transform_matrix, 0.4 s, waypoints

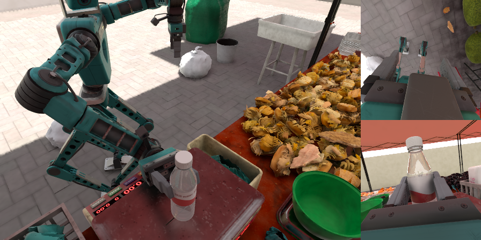R 310 -742 905, 35 -86 38, -93 -37 1, 52. L 408 -40 911, 0 0 -100, 0 -100 0, 94. Camera 259 -1013 1289, 14 77 -62, 98 -17 0
right matrix: -0.139 -0.928 0.345 0.310 0.359 -0.372 -0.856 -0.742 0.923 0.005 0.385 0.905; gripper: 0.052
left matrix: 1.000 0.002 0.000 0.408 0.002 -1.000 -0.001 -0.040 0.000 0.001 -1.000 0.911; gripper: 0.094

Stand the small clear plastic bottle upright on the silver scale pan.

right matrix: -0.136 -0.928 0.348 0.310 0.354 -0.373 -0.858 -0.741 0.925 0.007 0.379 0.903; gripper: 0.068
left matrix: 1.000 0.002 0.000 0.408 0.002 -1.000 0.000 -0.040 0.000 0.000 -1.000 0.911
